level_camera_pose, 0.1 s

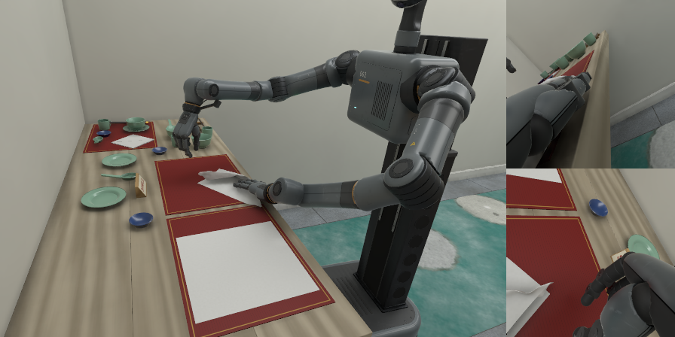R -203 427 1053, 13 97 20, -51 24 -83, 14, tips 17 25 123, 25 68 125, 6 44 75, -13 40 67. L 38 582 941, -20 94 29, 53 35 -77, 28, tips 58 -103 74, 33 -143 96, 6 -153 101, -22 -144 97. Base. Camera 1319, 2 42 91, 100 -5 0
R449607513513597520449524417014t500500500i500500500m500500500r500500500 L510645485480594529553535423028t500500500i500500500m500500500r500500500 B500500500

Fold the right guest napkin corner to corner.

R451605525509598515450518415014t500499500 L510646485481594528553534423027m500504505
